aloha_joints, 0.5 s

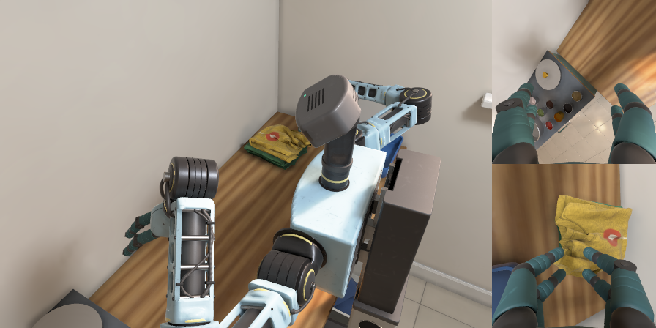R joints 76 127 -86 106 118 -61 -21, 300 -562 122, 43 20 -88, 90 -17 40, 26, tips 18 -21 131, 19 21 131, -19 21 131, -19 -20 131. L joints 171 81 -108 127 120 -115 85, 298 311 401, 42 3 -91, -75 -56 -37, 112, tips 19 66 131, 19 -66 131, -19 -66 131, -19 67 131. Torso joints 622. Base. Camera -82 653 987, 37 -68 -63, -89 -45 -4
[2.976, 1.414, -1.879, 2.220, 2.086, -2.008, 1.481, 1.00, 0.019, 0.066, 0.131, 0.019, -0.066, 0.131, -0.019, -0.066, 0.131, -0.019, 0.067, 0.131, 1.321, 2.209, -1.508, 1.854, 2.067, -1.070, -0.366, 0.23, 0.018, -0.021, 0.131, 0.019, 0.021, 0.131, -0.019, 0.021, 0.131, -0.019, -0.020, 0.131, 0.622, 0.000, 0.000, 0.000]

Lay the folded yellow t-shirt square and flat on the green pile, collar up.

[2.976, 1.414, -1.879, 2.219, 2.086, -2.008, 1.481, 1.00, 0.019, 0.066, 0.131, 0.019, -0.066, 0.131, -0.019, -0.066, 0.131, -0.019, 0.067, 0.131, 1.491, 2.365, -1.729, 1.930, 2.229, -0.914, -0.533, 0.24, 0.018, -0.021, 0.131, 0.019, 0.022, 0.131, -0.019, 0.021, 0.131, -0.019, -0.021, 0.131, 0.622, 0.000, 0.000, 0.000]
